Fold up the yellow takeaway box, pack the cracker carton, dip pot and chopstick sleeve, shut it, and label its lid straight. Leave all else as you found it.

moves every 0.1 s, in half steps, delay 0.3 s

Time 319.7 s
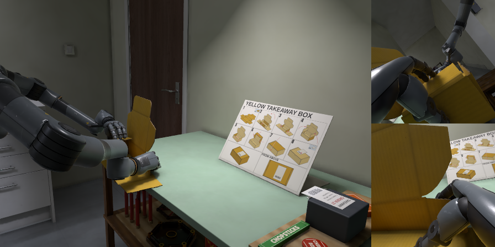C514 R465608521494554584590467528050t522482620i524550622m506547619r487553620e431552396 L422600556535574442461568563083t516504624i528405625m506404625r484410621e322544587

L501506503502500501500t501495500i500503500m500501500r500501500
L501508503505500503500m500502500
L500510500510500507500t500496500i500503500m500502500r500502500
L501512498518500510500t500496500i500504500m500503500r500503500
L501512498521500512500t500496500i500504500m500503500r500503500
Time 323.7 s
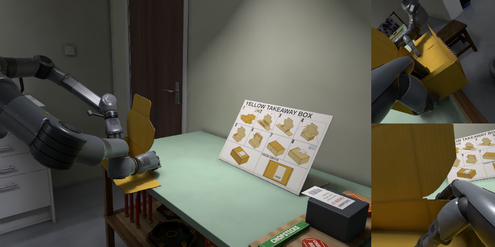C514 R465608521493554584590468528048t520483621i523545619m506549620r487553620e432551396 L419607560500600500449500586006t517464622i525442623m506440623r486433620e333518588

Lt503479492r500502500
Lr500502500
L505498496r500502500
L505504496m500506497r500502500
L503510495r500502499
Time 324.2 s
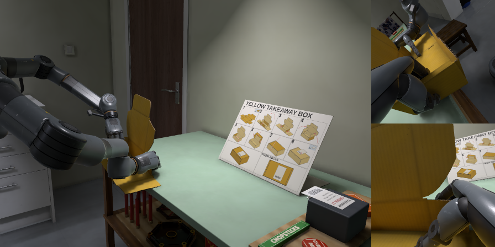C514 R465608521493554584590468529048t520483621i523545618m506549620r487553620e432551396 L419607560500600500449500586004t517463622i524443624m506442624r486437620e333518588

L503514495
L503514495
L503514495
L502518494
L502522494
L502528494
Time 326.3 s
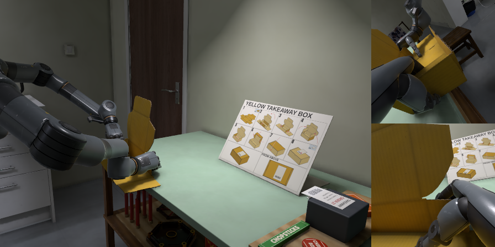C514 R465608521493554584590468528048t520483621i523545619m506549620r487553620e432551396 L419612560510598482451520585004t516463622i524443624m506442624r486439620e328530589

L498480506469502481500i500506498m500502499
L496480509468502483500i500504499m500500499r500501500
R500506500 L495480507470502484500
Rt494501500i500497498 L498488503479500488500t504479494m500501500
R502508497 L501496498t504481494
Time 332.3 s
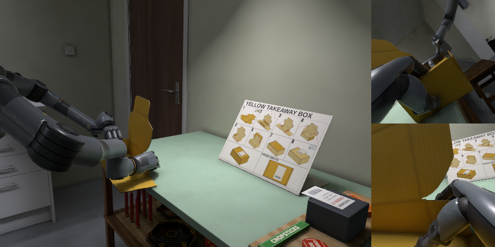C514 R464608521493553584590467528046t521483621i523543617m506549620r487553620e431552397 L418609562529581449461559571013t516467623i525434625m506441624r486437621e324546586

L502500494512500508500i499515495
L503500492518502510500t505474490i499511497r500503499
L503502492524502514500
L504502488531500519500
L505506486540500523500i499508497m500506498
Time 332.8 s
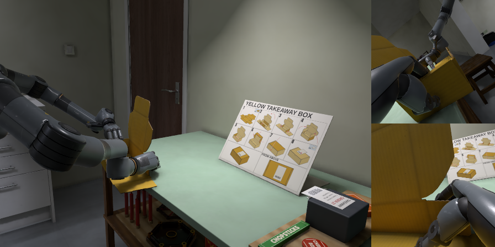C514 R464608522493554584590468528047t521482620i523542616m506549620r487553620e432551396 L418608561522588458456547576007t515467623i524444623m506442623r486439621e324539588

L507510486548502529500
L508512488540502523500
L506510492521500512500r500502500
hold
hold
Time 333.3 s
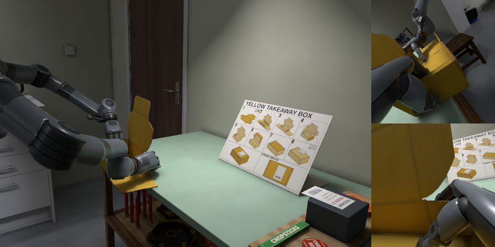C514 R464608521493554584590468528047t520482620i523542616m506549620r487553620e432551397 L419609561502600494451506587004t515464622i524444623m506443623r486441620e332524588

R502508501 L500504500486500493500t504478491i500506497m500504498r500502499
L499500502473500483500t504481492i500505498
L499496504468500480500t503482494i500504499m500503499
L501492506466500479500t503484494i500504499r500501500
L501490506466500479500t503485495
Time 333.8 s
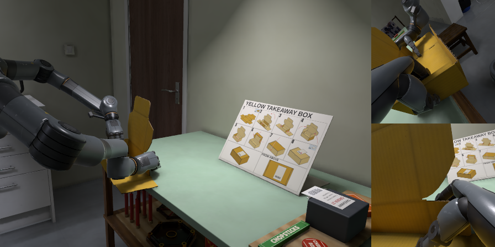C514 R464608521493554584590468528047t520482620i523542616m506549620r487553620e432551396 L419609561506599488451514586004t515464622i524444623m506443623r486441620e329527589

L502490504466500479500t503486495r500503499
L501490506465500481500r500504498
L500490507468500480500i500505499r500503499
R499508502 L498494506479500485500i500504499m500502499r500502499
Lt503481494m500501499r500501500
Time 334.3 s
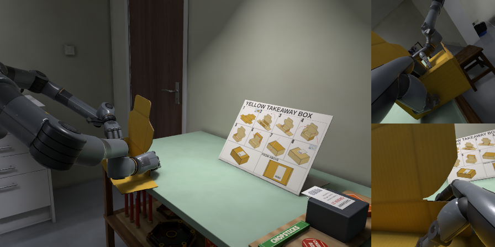C514 R465608521493554584590468528047t521482620i523542616m506549620r487553620e432551396 L419607561522589459457546577008t516467623i525442624m506443624r486440621e323539588

Li499508498
L500496500r500502499
hold
L500498500494500498500
R502508497 L502502501t503481494
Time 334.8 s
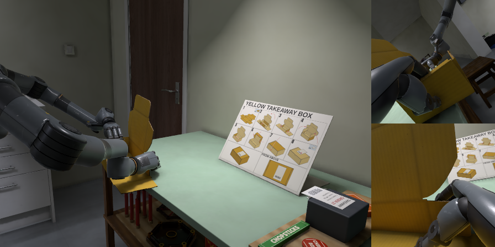C514 R464608522493554584591468528047t521483620i523542616m506549620r487553620e432551397 L419606561527584453459554574013t515470623i525438625m506442624r486439621e322542588

L500508500
L500512500
L500514500
L501514498t503482494i500506498m500501499
L499516497t502482495
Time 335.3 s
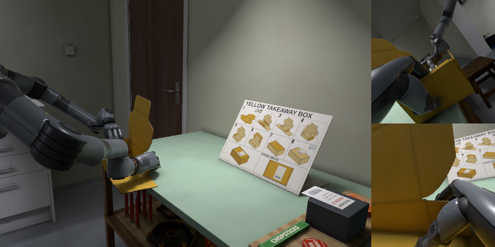C514 R464608522493554584590468528047t521483620i523542616m506549620r487553620e432551397 L419607561527584452459554573012t515469623i525439625m506442624r486440621e323543587

L499522497m500501500
L499526497
L499530497
L501534496t503485495i499511497m500503498r500502499
L501536496
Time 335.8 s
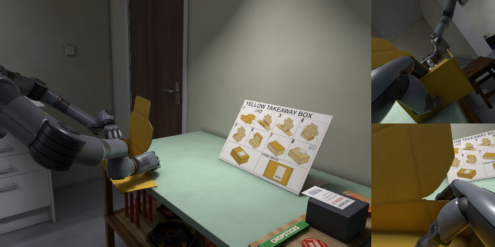C514 R464608521493554584590467528046t521483621i523543616m506549620r487553620e432552397 L419609562527583452459555573011t515467623i525437624m506441624r486439621e324545587

L501538496
L499540494
L499540494
L501542496
hold
hold
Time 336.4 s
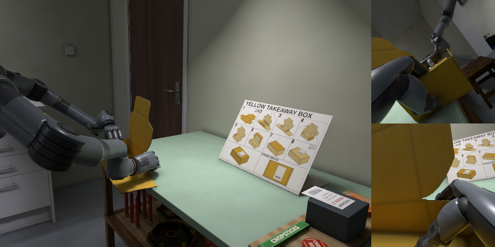C514 R464608521494553584590467528046t521484621i523543617m506549620r487553620e431552397 L419609562528583452459556573011t516466622i525436624m506441624r486438621e324545586

R506508502
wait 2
L503514499
L499520497494500498500
L499516497491500496500
L498508499491500496500
L500500500
L499494502491500496500
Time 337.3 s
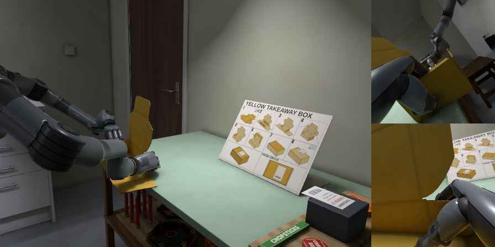C514 R464608521493553584590468528047t521483621i523542616m506549620r487553620e431552397 L419609562528583451460556572011t516467622i525438624m506442623r486438621e324545586

R503506499 L499494502t503483495m500503499
hold
Ri500497498
L499496502
Ri500497497
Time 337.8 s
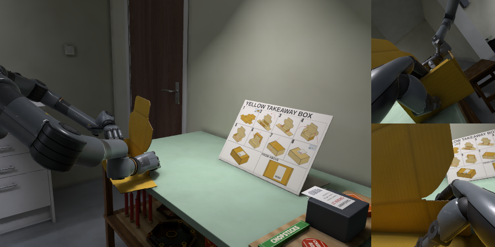C514 R464608522493554584591468528046t521483620i523542616m506549620r487553620e432551397 L419608562528581449460558571012t515469623i525439624m506442624r486438621e323546586

Ri500497497 L499502502
L499508502
R502506497 L500512500
L500518500
L500524500
L498528499t504483496i499510498m500502499r500502500
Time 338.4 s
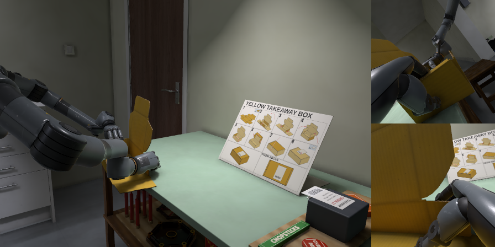C514 R464608522493554584590468528046t521482620i523541615m506549620r487553620e432552397 L419608562529581449460559570012t515469623i525439624m506442624r486438621e324546586

L498534499
L498536499
L498538499
L499540497
L499542497
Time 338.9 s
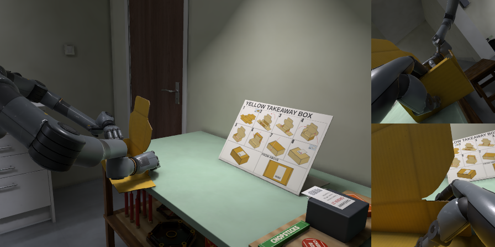C514 R464608521493553584590467528046t521483620i523541615m506549620r487553620e432552397 L419609562529581449460559570013t516468623i525435625m506441624r486437622e324547586

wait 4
L499542497
hold
hold
L504510501498500503500t503478493i498518495m500505498r500505498
R507510500 L502512497501500506500t504475491i498520494m500506498
L502510494503500507500t504474490m500506497
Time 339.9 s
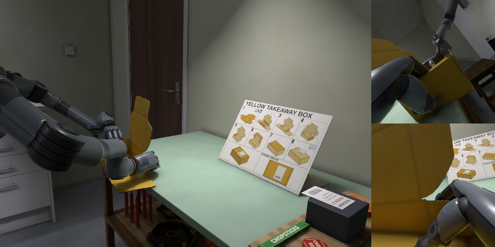C514 R464608521493553584590467528046t521483621i523542615m506549620r487553620e432552397 L419609562530581449461559571013t516467623i525434625m506441624r486436622e324547586

L500504493509502508500i499514496r500503499
L503502492515502510500i499511497m500506497
L503502492520500514500
R503506499 L504504488527500517500
Ri500497498 L505506486536500522500
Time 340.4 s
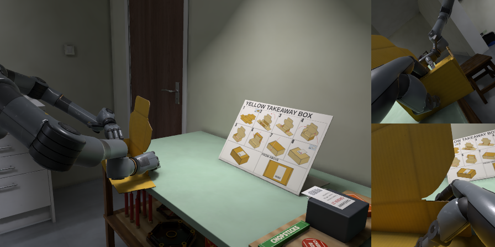C514 R464608522493554584590468528046t521482620i523541614m506549620r487553620e432552396 L419608562521589460456545578007t515466623i524444623m506442623r486439620e324541588

Ri500497497 L507510483545502526500t505474489m500507497
Ri500496497 L509514484547502527500
R501508498 L506512487532500517500
Lt505476490r500501500
Ri500497497 Lm500506498
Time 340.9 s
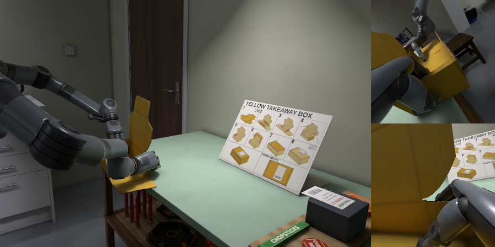C514 R464608522493554584590468528046t520482620i523540613m506549620r487553620e432551397 L419609561503600492451508587004t515464622i524444623m506443623r486440620e331526588

hold
hold
L499514497
L499520497
L501526498
L499530497
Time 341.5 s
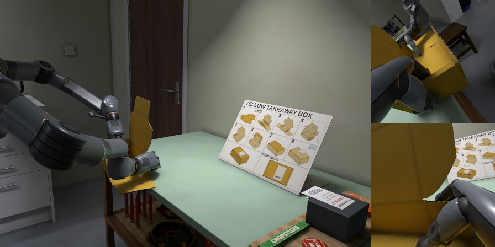C514 R464608521493554584590468528046t520482620i523540613m506549620r487553620e432551396 L420609561501600497450503587004t515464622i524445623m506443623r486440620e333524588

L499534497i499511496m500505498r500502500
L499536497
L499536497
L499532497
L499534497
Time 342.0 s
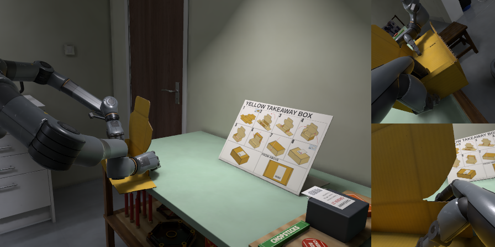C514 R464608521493554584590468528046t520483620i523540613m506549620r487553620e432551397 L420611561501600497450503587003t515464622i524445623m506443623r486441621e333526588

L499536497
L499536497
L499534497
L499534497r500503499
L498536496
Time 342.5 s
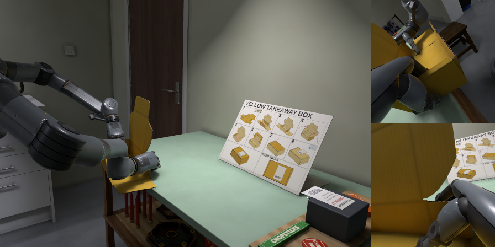C514 R464608521493554584590468528046t520483620i523540613m506549620r487553620e432551397 L420612561501600497450503587003t515464622i524445623m506443623r486441621e333526588

hold
L498532496
hold
hold
L501508503488500496500t504479492i499509496
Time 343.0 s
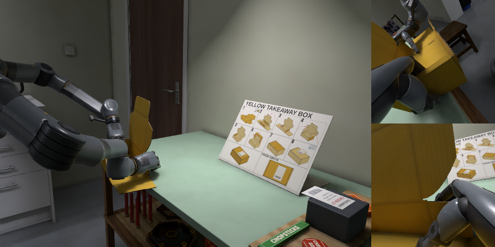C514 R464608521493554584590468528046t520483620i523540613m506549620r487553620e432551397 L420613561501600497450503587003t515464622i524445623m506443623r486441620e333527588

L499510502477502491500t504481493i499508497m500504499r500502500
L499506502475502487500t504483494i499508497
L496498502474500485500i499507497
L498490503471500485500t503485495r500503499
L501484506471500485500r500504499
L501480506473500483500t503485495m500504498
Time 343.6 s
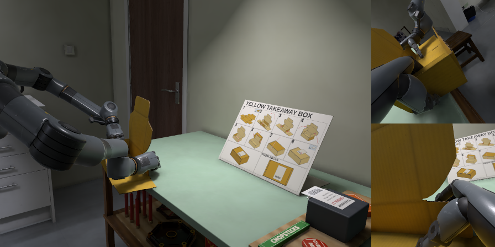C514 R464608521493554584590468528046t520482620i523540612m506549620r487553620e432551396 L419613561511597478453525584004t516464622i524443624m506442624r486440621e328534588

L500478507473500483500i500505498m500502499r500502499
L496478509471498482500i500503499m500499500
Rt494500500 L497480508470500484500
L498488506479500488500r500501500
Rt494499499 L501496498
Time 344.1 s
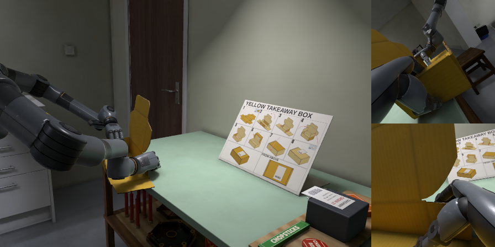C514 R464608522493554584591468528043t522484621i523538611m506549620r487553620e432551397 L420608562522589459457546577012t514472624i524444623m506444623r486441621e324541588

Rt494499499 L501498498
hold
hold
L501504498
L501510498
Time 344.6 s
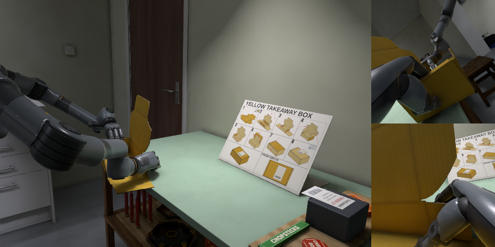C514 R464608522493554584590468528044t521483620i523538611m506549620r487553620e432551397 L419607562525585453459553574011t514470624i524442623m506442624r486440622e324544587

L499514497
L499514497t505480494i500505499r500503499
L499516497
L499522497496502499500
R503508499 L499528497i499507498
L499532497
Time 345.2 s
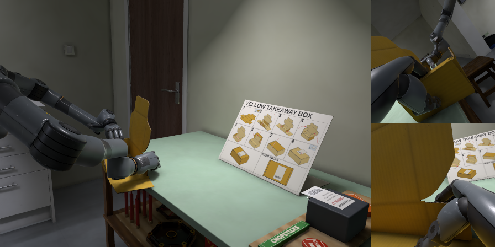C514 R464608522493554584590468528044t521483620i523538611m506549620r487553620e432551397 L420608562526584453459554573011t515470624i525442624m506442624r486440622e324545586

L501536496t503482495i499509498m500503499r500504499
L501538496
L501540496
L501542496
hold
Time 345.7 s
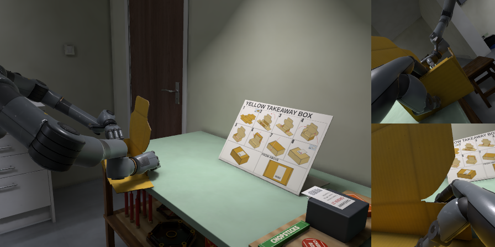C514 R464608521493553584590467528044t521483621i523538611m506549620r487553620e431552397 L420609562526584452460555573011t515469623i525439624m506442624r486439622e325546586

hold
hold
L501544496
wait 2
L503514499496500499500
L499522497491498499500t503482495i499512497
L501518498488498496500
L499510497489498498500
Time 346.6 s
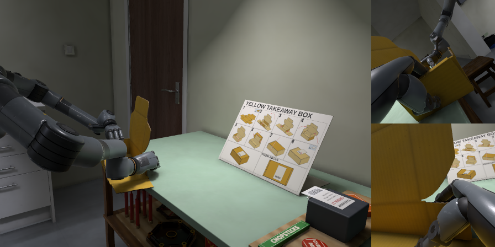C514 R464608521494553584590467528044t521483620i523538611m506549620r487553620e431552397 L420609563526584453460554574011t515469623i525439625m506442624r486439622e325546586

L500502500488498496500
L499496502
L499496502489500495500
R501506498
hold
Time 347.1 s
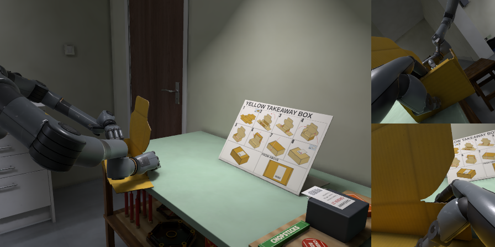C514 R464608521493553584591468528044t521482620i523537611m506549620r487553620e432552396 L420608562527582449459557571013t514471624i525440624m506442624r486439622e324547586

hold
L499500502
L499506502
L499512502
L499518502t505479494i499509497
L500522500
L500528500
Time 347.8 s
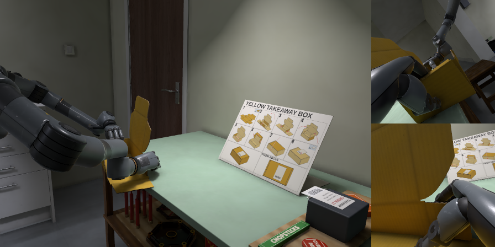C514 R464608522493553584590467528044t521483620i523537611m506549620r487553620e432552397 L420608562528581448460559570013t514471624i525440625m506442624r486439622e324547586

L500532500
L500536500
R504510501 L501538498
L501540498
hold
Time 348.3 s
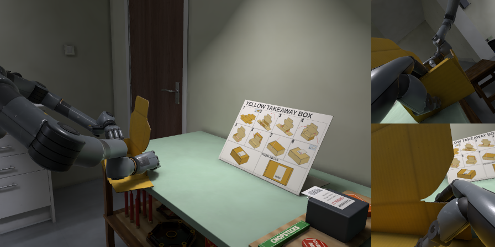C514 R464607521494553584590467528044t521484621i523538611m506549620r487553620e432552397 L420609563529581448461559570013t515469623i525438624m506442624r486437622e325548585

L499540497t503482495i499512497r500505498
hold
L499542497
hold
Lr500504499
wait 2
L504510501499500502500t504476492i499517495m500505498r500505498
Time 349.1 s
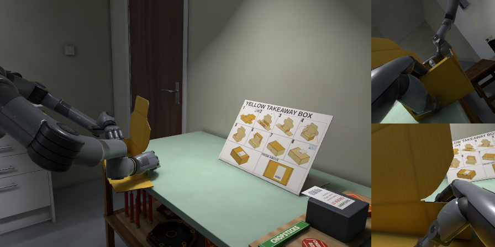C514 R464608521494553584590467528044t521484621i523538611m506549620r487553620e431552397 L420609563529581448461559570013t515468623i525436624m506442624r486436622e325549585

L502510497502498504500t505473490i498519494m500507497
L505508493504498505500t505472490
L503502492509500508500i499513496r500503499
L504500491515500510500i499510497
R503508499 L504500491521500512500t506471488i499508498
L504500488527500517500
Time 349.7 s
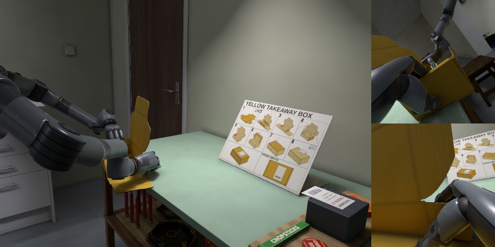C514 R464608522493554584590467528044t521482620i523537611m506549620r487553620e432552397 L420608563523587457456549575008t515468623i524445623m506443624r486438621e324544587

L505504486536500522500
R501508498 L509508484545502526500t505473489
L510512482547502527500t505474490m500507497
L506510487532500517500
L503508492513500506500
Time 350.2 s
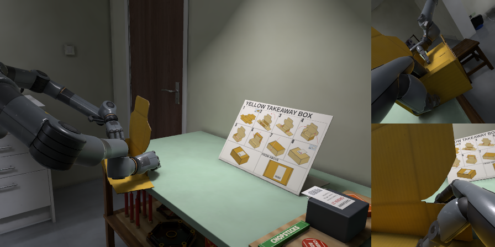C514 R465608521493554584590468528045t520482620i523537611m506549620r487553620e432551397 L420609562508598483451519585004t515465623i524445623m506443623r486440620e328532589

hold
hold
L501512496
L501516496
L501522496
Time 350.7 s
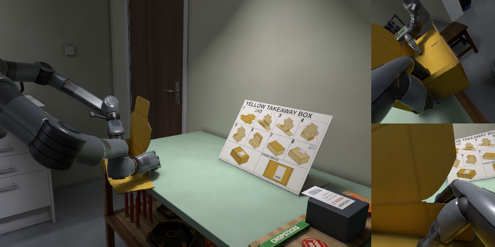C514 R465608521493554584590468528045t520482620i523537611m506549620r487553620e432551396 L421609561501600497450503587004t515465623i524446623m506444623r486440620e333526588

L501528496
L501532496501500503500t505475490i499510496m500505498r500501500
L501536496
L501536496
L499534497
L499534497
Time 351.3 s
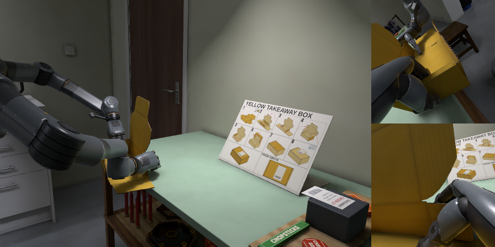C514 R464608521493554584590467528044t519483620i523538611m506549620r487553620e432551397 L421610562501600498450503586003t515465623i524446623m506444623r486440620e333527588

L499536497
L499536497
R501510503 L498534496
L498536496
L499536497
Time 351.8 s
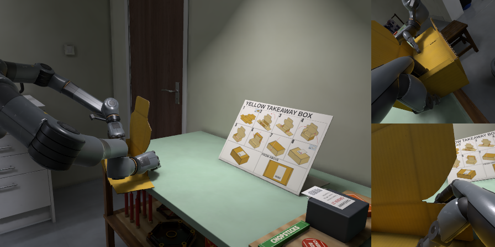C514 R464608521493554584590467528044t519483620i523538611m506549620r487553620e432551396 L421612562501600498450503586003t515465623i524446623m506444623r486440620e334528588

L501532496
hold
hold
L502506501489502495500t504478492i499508497m500504499
L497508501478502490500t504480493i499507498
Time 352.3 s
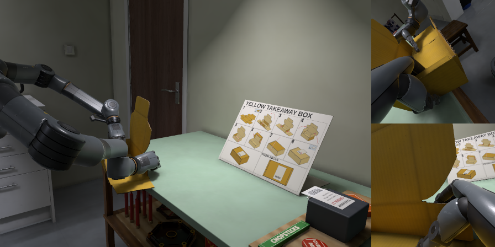C514 R464608521493554584590467528044t519483620i523538611m506549620r487553620e432551396 L421614562501600498450503586003t515465623i524446623m506444623r486440620e334529587

L497504501473500486500t504482493i499507497m500504498
L497496501471500485500t504483494
L499488502471502485500t504484494i499507497m500504498
L502482504473502483500t503485495
L501480506473500483500i499507497
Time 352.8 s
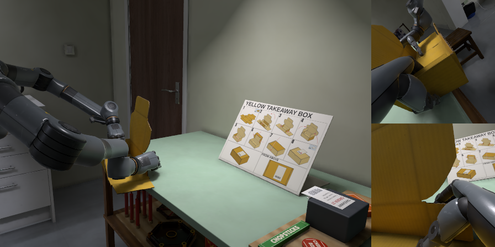C514 R465608521493554584590468528045t520482620i523537611m506549620r487553620e432551396 L420613562509598483451519585004t515465623i524445624m506443624r486440621e328536588

L498480506471500482500i500505498m500501499
R500508500 L496478509469500481500i500503499r500499501
L497478508470500484500m500499500
L498488503479502488500t505476493m500501500
R502506497 Lr500502499
